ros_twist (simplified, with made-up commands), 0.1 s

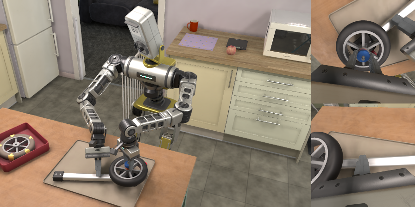R 646 27 46, 61 38 -70, 54 -84 1, 0. L 586 152 111, 0 0 -100, -48 -88 0, 33. Base. Camera 1440 645 1118, -76 -33 -56, -42 91 4

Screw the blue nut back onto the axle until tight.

right_twist: {linear: {x: 0.000, y: 0.000, z: 0.000}, angular: {x: 0.00, y: 0.00, z: 0.00}}
right_gripper: {position: 0.000}
left_twist: {linear: {x: 0.000, y: 0.000, z: 0.000}, angular: {x: -0.01, y: 0.00, z: -1.55}}
left_gripper: {position: 0.000}
cmd_vel: {linear: {x: 0.000, y: 0.000}, angular: {z: 0.00}}
